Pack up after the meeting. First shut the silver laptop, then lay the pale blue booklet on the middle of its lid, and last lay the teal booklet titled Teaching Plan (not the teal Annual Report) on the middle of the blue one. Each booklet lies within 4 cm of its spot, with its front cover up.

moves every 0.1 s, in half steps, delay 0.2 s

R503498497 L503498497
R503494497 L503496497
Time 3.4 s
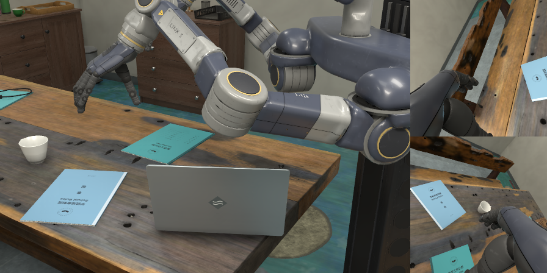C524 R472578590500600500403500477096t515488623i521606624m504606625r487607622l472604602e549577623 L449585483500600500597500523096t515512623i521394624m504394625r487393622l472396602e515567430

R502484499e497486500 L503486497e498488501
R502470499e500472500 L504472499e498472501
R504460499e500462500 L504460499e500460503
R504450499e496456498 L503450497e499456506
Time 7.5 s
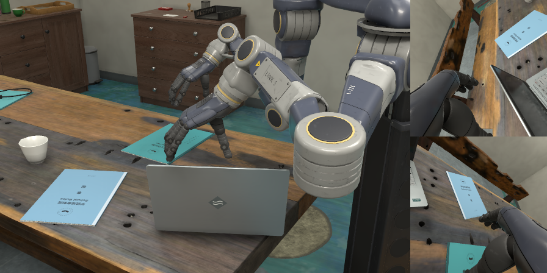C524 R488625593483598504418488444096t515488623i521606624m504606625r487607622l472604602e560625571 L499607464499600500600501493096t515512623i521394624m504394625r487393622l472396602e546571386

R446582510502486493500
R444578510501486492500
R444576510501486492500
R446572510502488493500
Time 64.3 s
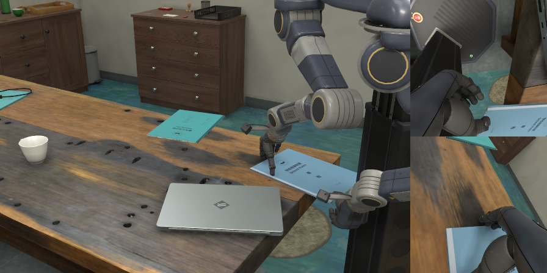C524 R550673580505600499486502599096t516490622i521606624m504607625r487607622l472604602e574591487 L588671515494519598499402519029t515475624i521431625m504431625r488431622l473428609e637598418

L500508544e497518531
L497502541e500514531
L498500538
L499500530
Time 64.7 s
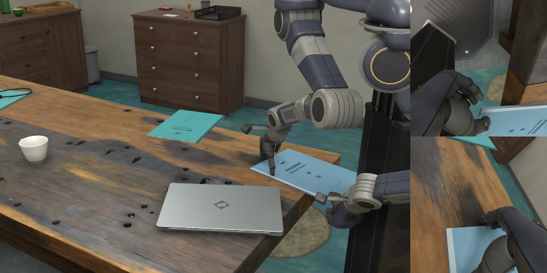C524 R550673580505600499486502599096t516490622i521606624m504606625r487607622l472604602e574591487 L588676525492517598499401517029t515475624i521431625m504431625r488431622l473428609e635604425

L498498520
hold
hold
L498500501
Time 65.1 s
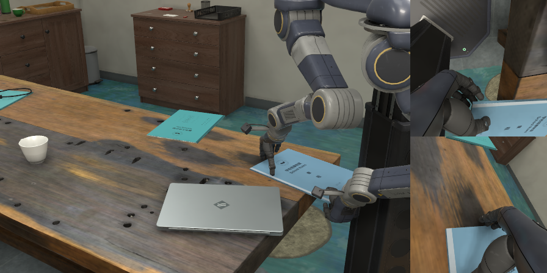C524 R550673580505600499486502599096t516490622i521606624m504606625r487607622l472604602e574591487 L588675531492517598499401517029t515475624i521431625m504431625r488431622l473428609e636606431

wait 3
L500502503
hold
hold
L500500503
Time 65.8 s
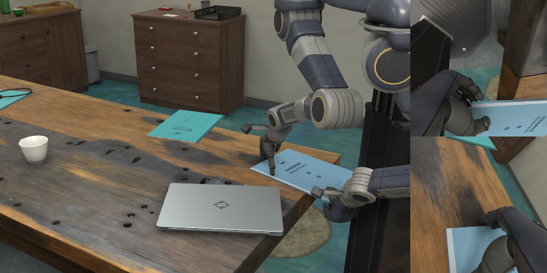C524 R550673580505600499486502599096t516490622i521606624m504606625r487607622l472604602e574591487 L587676531493517598499401517029t515475624i521431625m504431625r488431622l473428609e636606431

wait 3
Rm499495502
hold
hold
Rm499495501 Lt500497500i500502500m500503500r500503500l500503500
Lt500495500i500504500m500505500r500505500l500505500
Lr500505500l500505500
Lt500496500i500504500m500505500r500505500l500505500
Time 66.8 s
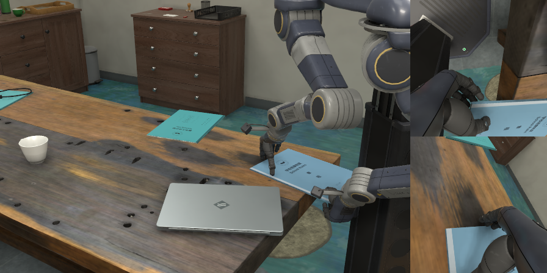C524 R550673580505600500486501599096t516490622i521606624m504606626r487607622l472604602e574591487 L587676531493517598499401517028t515474624i521431625m504432625r488431622l473429609e636606432

Lt500496500i500504500m500505500r500505500l500505500
Li500504500m500505500r500505500l500505500
Lt500496500i500504500m500505500r500505500l500505500
Lt500496500i500504500m500505500r500505500l500505500
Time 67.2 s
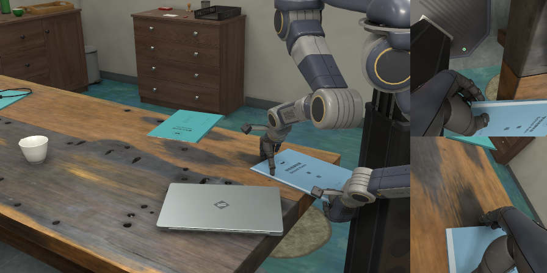C524 R550673580505600499486501599096t516490622i521606624m504606625r487607622l472604602e574591487 L587676531493517598499401517016t515469624i521437625m504438625r488438622l473436609e636606432

Lt500496500i500504500m500505500r500505500l500505500
Lt500496500i500504500m500505500r500505500l500505500
Lt500496500i500504500m500501500r500500499l500505500
Rm498496501 Lt500499500i500504500
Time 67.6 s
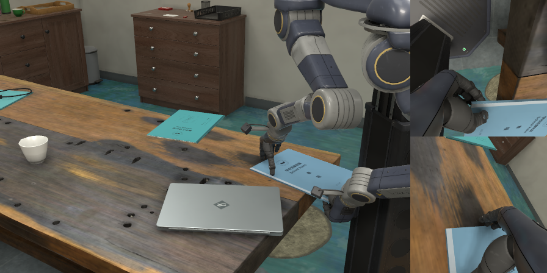C524 R550673580505600499486501599096t516490622i521606624m504606625r487607622l472604602e574591487 L587676531493517598499401517006t515464624i521442625m504444626r487444622l472442609e636606432

Lt500501500i500505500
Rt502502501 Lt500493498i500503499m500504499r500501500l500502500
Lt502477491i499510495m500508497r500502499
Lt505464481i498518490m501511494r501504498
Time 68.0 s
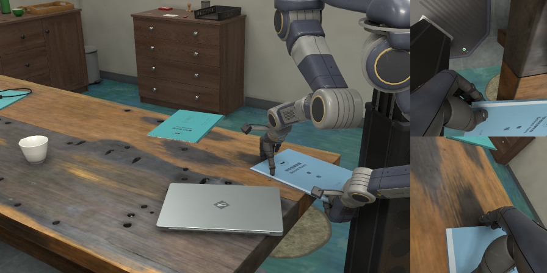C524 R550673580505600499486501599096t516490622i521606624m504606625r487607622l472604602e574591487 L587676531493517598499401517003t515463625i521445626m504444626r487444621l472447609e636606432

Lt506462478i498521489m501513493r501505498
R502500499
R498488504e511504504
R490466519t500501500m499496500e522510511
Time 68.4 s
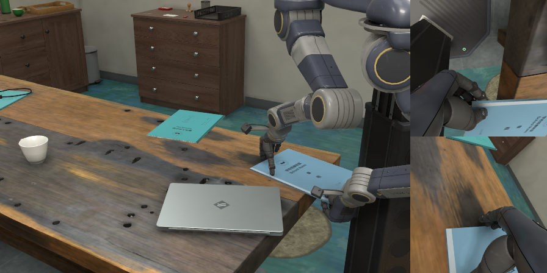C524 R550673580505600499486501599096t516489622i521606624m504606625r487607622l472604602e574591487 L588676531493517598499401517000t516460624i526446625m504446625r488445621l472449609e636606432

R479448531500500500500t498498500m500498500
R457456546500494500500t497497500m501503499 L501490502502500499500
R435476559500488500500t498497500 L502476499
R424490568502486499500m501503500 L502452499506500501500
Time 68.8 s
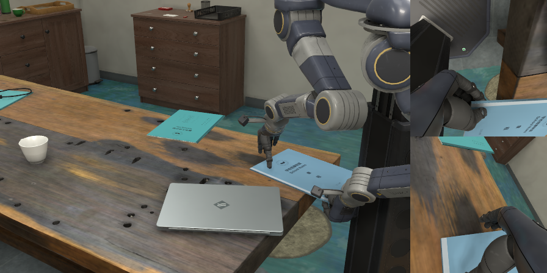C524 R548666584505600498487502599096t517491623i521606624m503602626r487607622l472604602e577593489 L587676531492517598499401517000t515459624i523446625m503446626r488444621l472449609e636606432

R422498569502486499500e495590595 L502432499508500501500
R419500569500484500500e497582606 L503424497510500500500
R419500569500484500500 L504420499511500501500
R421500568502484499500 L504420499511500501500e512474477
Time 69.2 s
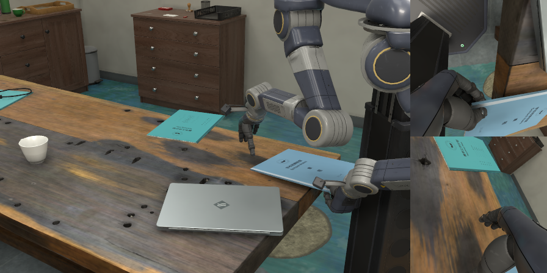C524 R532663598506600500477502597096t515487623i521606624m504606626r487607622l472604602e575612505 L588665531493513599499401513000t516459624i523445625m503446625r488447621l472449609e639602430

R421500568502484499500 L504420499511500501500e511476478
R418500567501484502500 L504420499511500501500e512474480
R421500568501484502500 L502424499511500501500t504462478i497523489
R421500568502486499500 L502442499511500501500
